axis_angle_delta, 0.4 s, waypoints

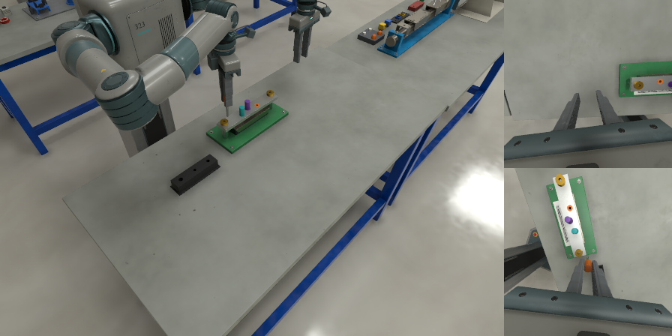R 449 -22 200, 0 -1 -100, 89 -46 0, 17. L 462 381 168, 0 1 -100, -2 -100 -1, 40. Base. Camera 1040 -630 843, -41 51 -75, 78 63 0

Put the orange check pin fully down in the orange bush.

right position: -0.8 15.7 -2.2; rotation: 0.90 -0.44 0.06 0.7; gripper: 0.9
left position: 0.0 0.0 0.0
base: 0.0 0.0 0.0
